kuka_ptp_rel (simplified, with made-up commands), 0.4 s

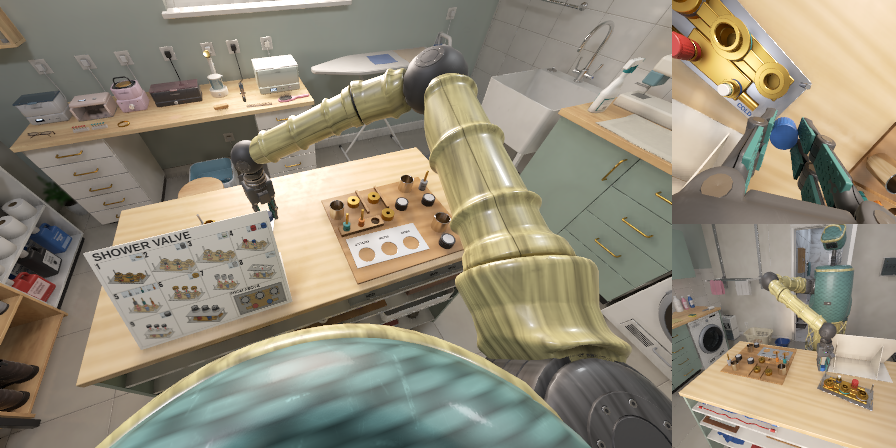R joints 103 17 59 94 -77 -64 -128, 746 46 971, -1 -2 -100, 30 -95 1, 30. Torso joints 772. Base. Head -16 50. Camera 124 -22 1616, 61 -17 -77, -27 -96 0

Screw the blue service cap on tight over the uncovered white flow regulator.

PTP_REL {A1 -2.19, A2 -6.79, A3 2.31, A4 -4.19, A5 0.00, A6 -0.81, A7 -14.03}
GRIP(20.7)
